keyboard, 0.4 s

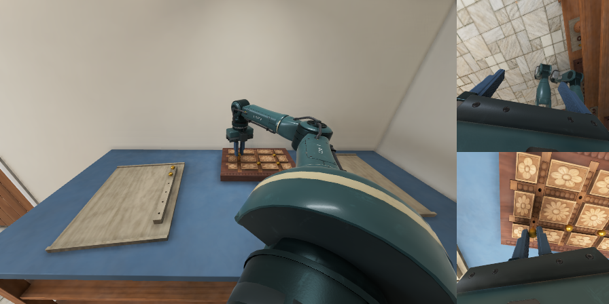R 50 372 639, 0 100 0, 93 0 38, 16. L -379 325 -179, -1 100 0, 54 1 84, 110. Base. Head -57 30. Camera 473, 0 50 87, 100 0 0

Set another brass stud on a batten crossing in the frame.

R> d2 f11 w1 x7
